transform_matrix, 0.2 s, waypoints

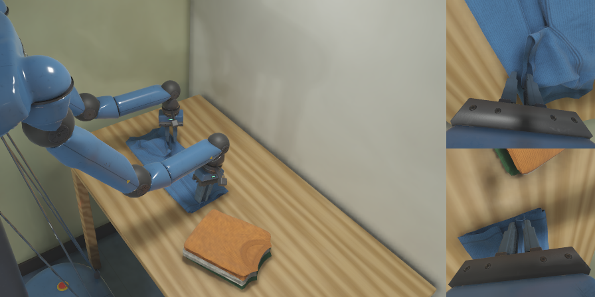R 545 -190 835, -27 0 -96, -96 0 27, 18. L 631 145 844, 0 0 -100, -84 55 0, 18. Base. Camera -148 -1115 2016, 49 59 -64, 80 -60 6
right matrix: -0.002 -0.963 -0.268 0.545 -1.000 0.002 -0.001 -0.190 0.002 0.268 -0.963 0.835; gripper: 0.018
left matrix: -0.546 -0.838 0.003 0.631 -0.838 0.546 -0.004 0.145 0.002 -0.005 -1.000 0.844; gripper: 0.018
base: 0.000 0.000 0.000

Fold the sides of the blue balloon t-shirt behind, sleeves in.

right matrix: -0.002 -0.974 -0.226 0.546 -1.000 0.002 -0.001 -0.190 0.001 0.226 -0.974 0.842
left matrix: -0.547 -0.837 0.003 0.635 -0.837 0.547 -0.004 0.144 0.002 -0.004 -1.000 0.849
